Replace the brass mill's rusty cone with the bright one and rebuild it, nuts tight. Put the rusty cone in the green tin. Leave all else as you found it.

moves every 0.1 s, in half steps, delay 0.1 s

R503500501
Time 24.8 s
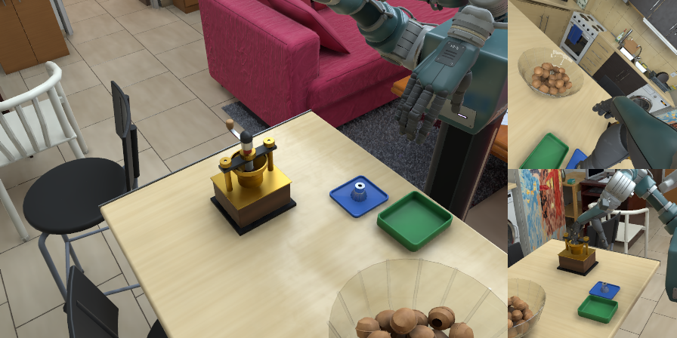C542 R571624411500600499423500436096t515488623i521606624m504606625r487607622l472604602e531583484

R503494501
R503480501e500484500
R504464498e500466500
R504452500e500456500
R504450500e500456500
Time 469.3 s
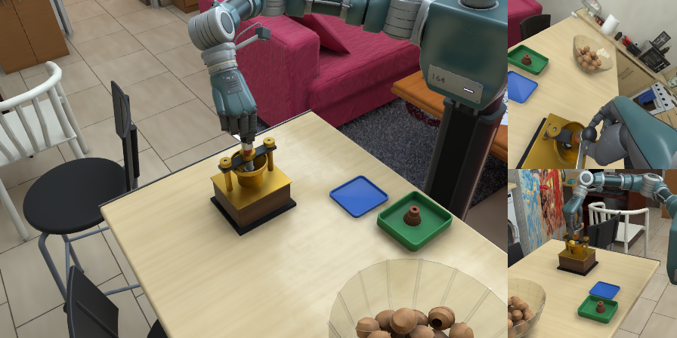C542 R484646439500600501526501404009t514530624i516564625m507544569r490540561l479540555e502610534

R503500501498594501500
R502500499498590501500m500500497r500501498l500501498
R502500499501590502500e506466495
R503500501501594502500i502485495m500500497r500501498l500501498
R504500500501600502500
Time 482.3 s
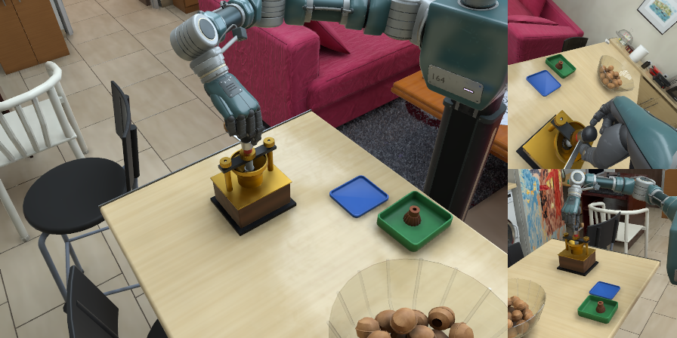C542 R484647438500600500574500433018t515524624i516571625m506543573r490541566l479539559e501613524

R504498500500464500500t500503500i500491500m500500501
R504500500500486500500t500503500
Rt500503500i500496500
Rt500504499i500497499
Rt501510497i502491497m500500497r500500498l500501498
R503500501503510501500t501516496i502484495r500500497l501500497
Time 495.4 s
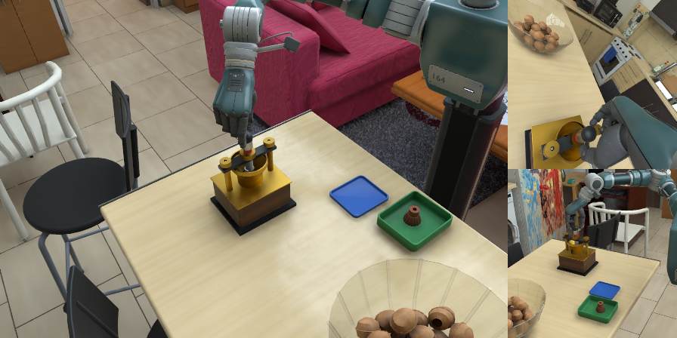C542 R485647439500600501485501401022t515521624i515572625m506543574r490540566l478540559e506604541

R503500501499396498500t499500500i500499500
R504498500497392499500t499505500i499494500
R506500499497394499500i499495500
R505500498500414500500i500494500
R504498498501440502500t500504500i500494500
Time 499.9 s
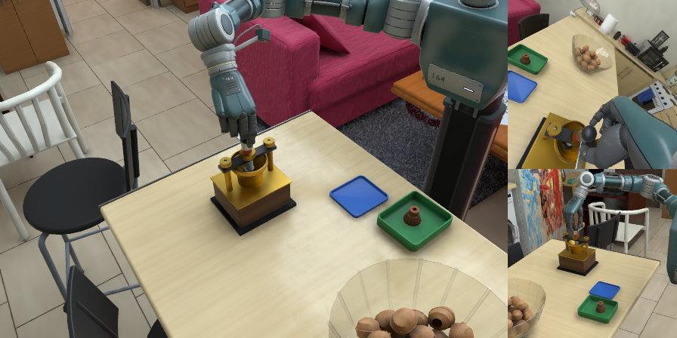C542 R484647439500600500543500410021t515521624i515572625m506543574r490540566l478539560e502612532

R504498500500422500500t500504499i500497499
R504498500500448500500t500509498i501491498m500500497r500501498l500500498
R504498500500474500500t500501500i500499500m500501500r500501500l499500500
R503500501t500505500i500496500m500500499r500500499l500500499
Rt499494501i499505501m500500502r500500501l500500501
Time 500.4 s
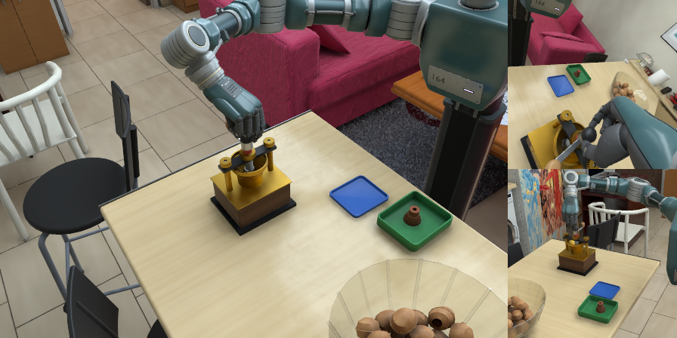C542 R484647439501600499587499451012t515528623i516566624m506543572r490540565l479539559e500613516

R503500501503500501500t500495501i500503501
Rt500494501i500504501
R504498498t500498500i500501500
hold
Rt500501500
hold
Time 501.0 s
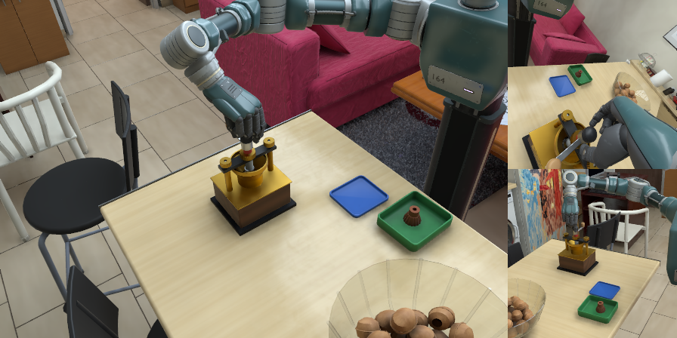C542 R484647439500600500588500452019t515523624i515570625m506543574r490540566l478539559e500613515

R504498498
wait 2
R504498500
hold
Rt500501500
R504500500498502501500t501509498i501493499m500500499r500500499l501500499
R504500498498504501500t500503500i500499500m499500500r500500501l501500500
Rt500504500i500495500m500500501
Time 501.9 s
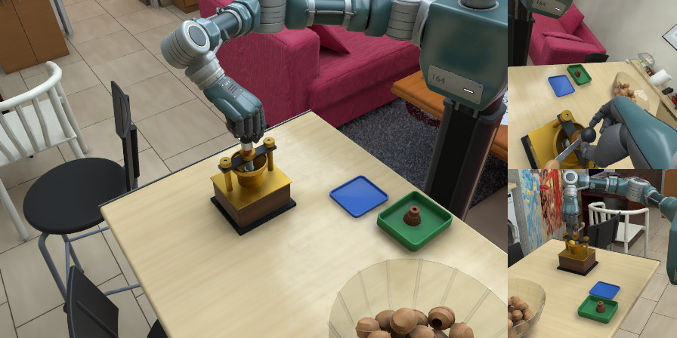C542 R484647438500600500587500451013t516527624i516567625m506543574r490540565l479539559e500613516

R504500500t500497501i500493501m500500501r500500501
R504500500t501509498i501492498m500500499r500500499l500500499
Rt501521493i502483494m500500497r500500497l500500497
Rt503529489i504476489
R504498500500502500500t502527490m500500497r500500497l501500497
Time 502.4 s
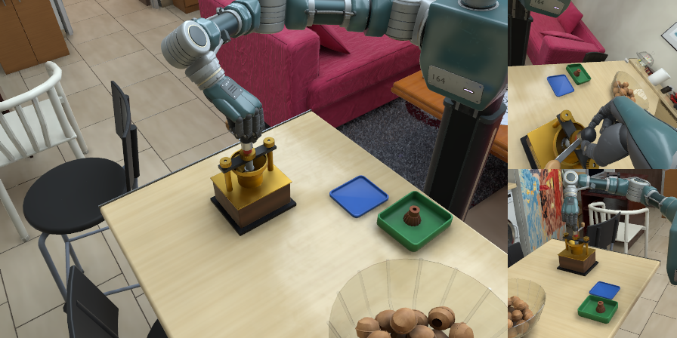C542 R484647438500600500587500450010t516529624i516564625m506544573r490540564l479539558e500613516

R504498500500508500500t502528490i504474489m500500497r500500497
R504498500500516500500m500500497r500500497l500500498
R504498500500526500500t503528489m500500497r500500497l500500498
R505498502501536502500t507528489m500500497r500500497l500500498
R505498502501546502500t511527489m500500497l500501498e504492544
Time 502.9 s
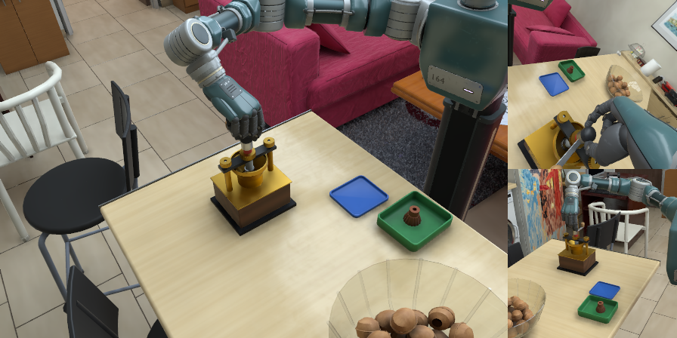C542 R484647438500600500578500438006t510531623i525562625m506544568r490540560l479539554e500613519

R504498500500554500500t513527489i496475488m500500497r500501498l500501498
R504498500500556500500
R503498501500556500500t515528489i498475489m500501498r499501498l500501499
R500498500500556500500i504477491m500501498l500501499
R503498501500556500500
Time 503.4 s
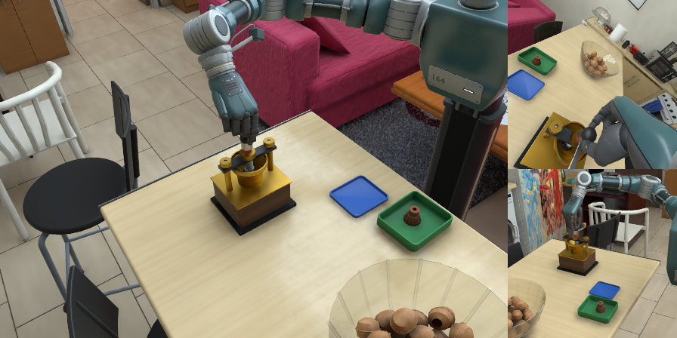C542 R484647438500600500541500409009t516530624i516563625m506544564r490541557l478541552e502612532

R504498500501554502500t506528489i504475490m500501499r500502499l500501499
R504498500499546503500e508490527
R504498498498534501500
R504498498500524500500
R502500499500500500500
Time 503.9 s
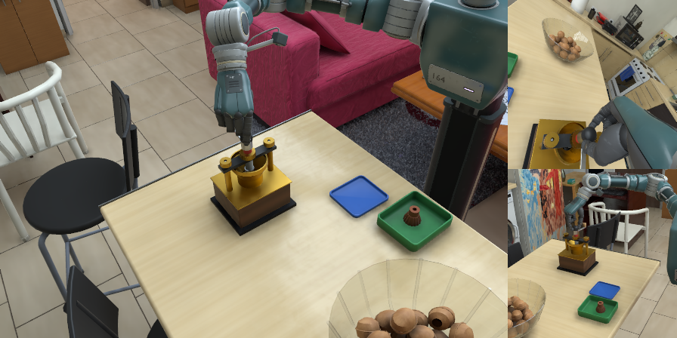C542 R485647438500600500502500400010t515530624i515563625m506545562r490543556l478542551e504610539

hold
hold
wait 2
R504500500500502500500
R504498498500508500500
R504498498500516500500
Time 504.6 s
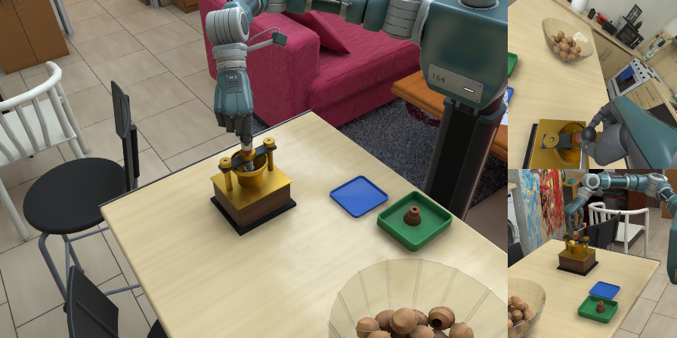C542 R484647438500600500504500400010t516530624i516564625m506545563r490543556l478542551e504610539

R504498498500526500500
R504498500501532502500
R502498499501542502500
R502500499500550500500
R502498499500542500500t510529488e503484503
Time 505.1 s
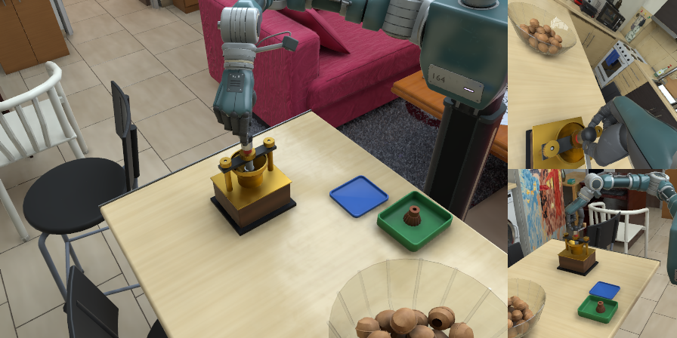C542 R485647438500600500476500403010t513530624i516563625m506545563r490543556l478542551e505609541

R502500499500498500500
hold
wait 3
Rt510526490i503478491
Rt505512497i501490497
Rt500499500i499500500
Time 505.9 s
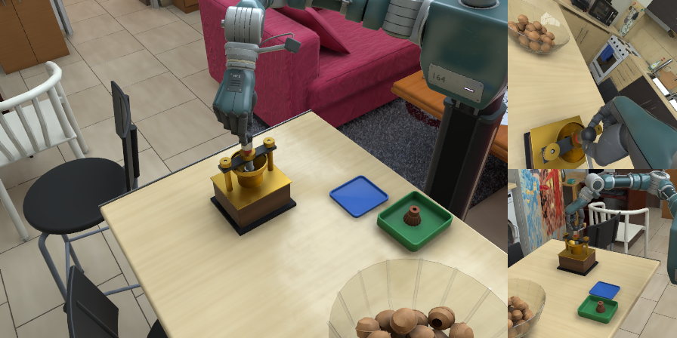C542 R484647438500600500472500404010t515530624i517563625m506545563r490543556l478542551e505608542

Ri499501500
Rt501499500i500502500
Rt501499500i500502500
R504498500t501497500i501504500
Rt501495500i500505500m500499505r500500503l500498504
Ri499503500m500498507r500499504l500499503
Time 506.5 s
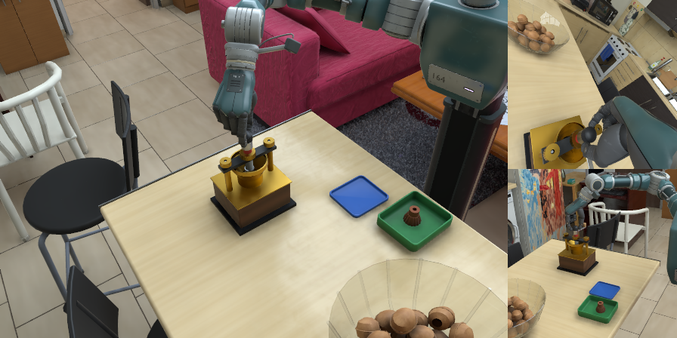C542 R485647438500600500472500404016t514526624i517568625m506545563r490543556l478542551e505608542

Rt500498500m500498507r500498507l501498506
Rm500500506l501499503
R503490501t500501500i499500500m500500505r500500503l500500503
R504476500t500499500i499502500m500500502r500500502l500500502
R510452502t500493500i499507500m500500502r500500502
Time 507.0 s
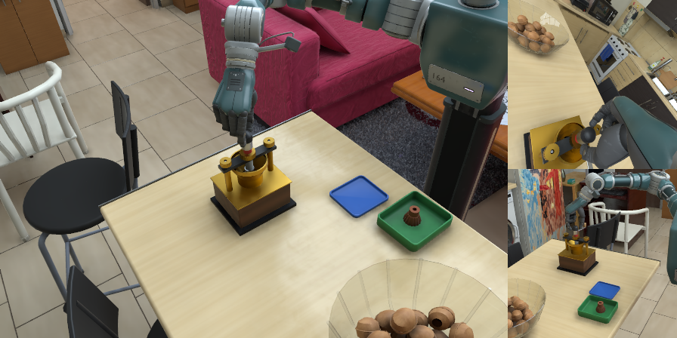C542 R484646438500600500472500404019t515523624i515570625m506543573r490541563l478540557e505607542

R520432504t500487500i500513500
R538420512t500488500r500499501l501500501
R557420520i500507500r500499501
R572428529l500500501
R583440533
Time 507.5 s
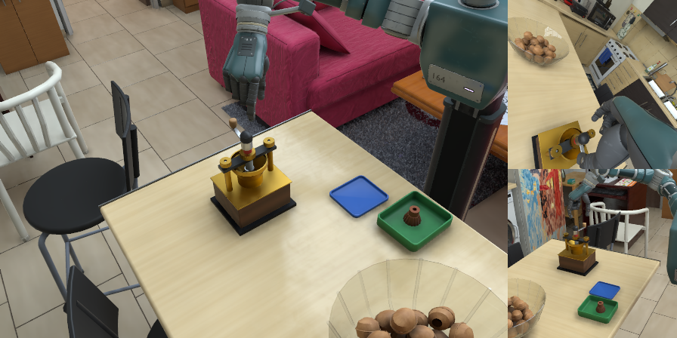C542 R493628442500600500472500404039t515510624i515584625m506543574r490540566l479540559e506602543

R579458530
R571474527
R555492521
R540504515e507500516
R523510507e507496510
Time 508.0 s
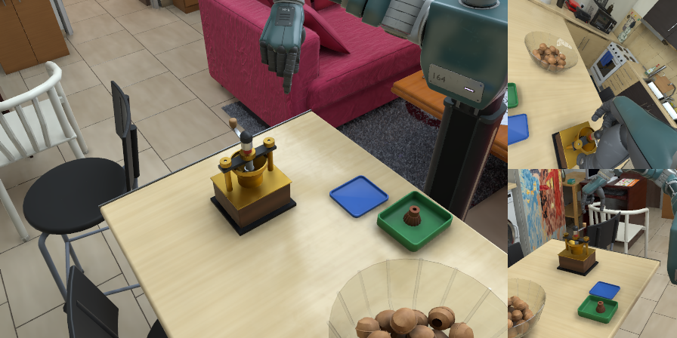C542 R511620449500600500472500404040t514509624i515584625m506543574r490540566l478539559e509600549

R512510501e502500505
hold
hold
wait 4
R503500501
hold
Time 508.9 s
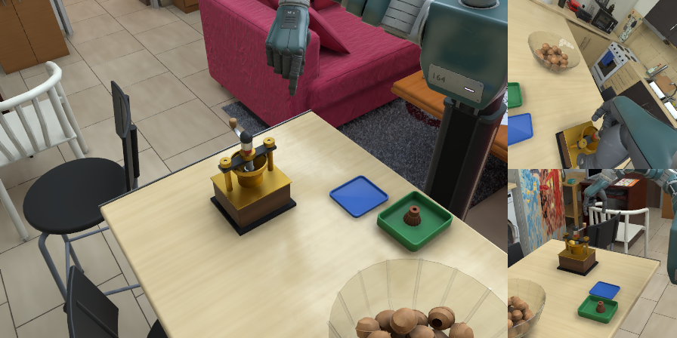C542 R512622450500600500472500404040t514509624i515584625m506543574r490540566l478539559e510600550

hold
hold
hold
hold
hold
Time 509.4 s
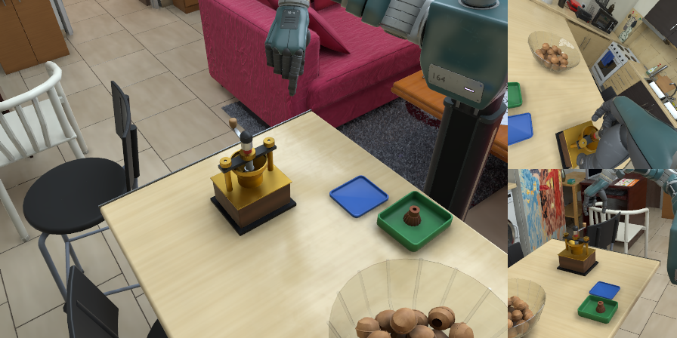C542 R512622450500600500472500404040t514509624i515584625m506543574r490540566l478539559e510600550

hold
hold
hold
hold
hold
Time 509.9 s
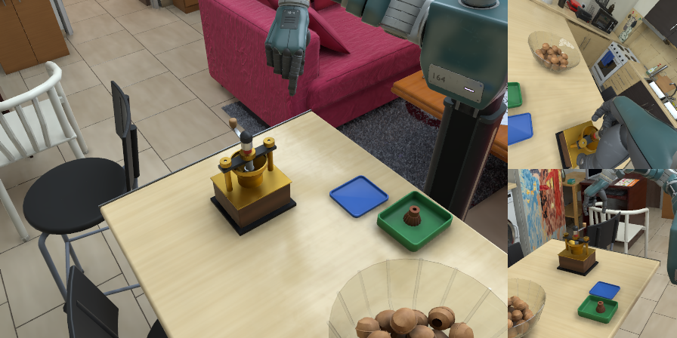C542 R512622450500600500472500404040t514509624i515584625m506543574r490540566l478539559e510600550

done
